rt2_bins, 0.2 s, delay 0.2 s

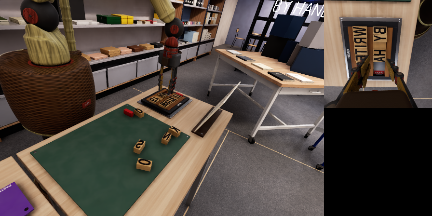R 561 167 60, 0 0 -100, -98 22 0, 47. Base. Camera 745 -567 411, -21 82 -53, 94 32 12

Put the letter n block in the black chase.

0 140 90 131 129 128 183 164 128 128 128
